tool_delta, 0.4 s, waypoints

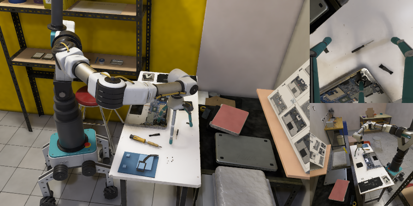R 128 906 1025, 0 100 0, -95 0 -33, 175, tips 0 -96 199, 83 48 199, -84 49 199. Camera 1668, 2 59 81, 100 -4 0

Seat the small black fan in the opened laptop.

R502501502500501500500i500500500m501500501
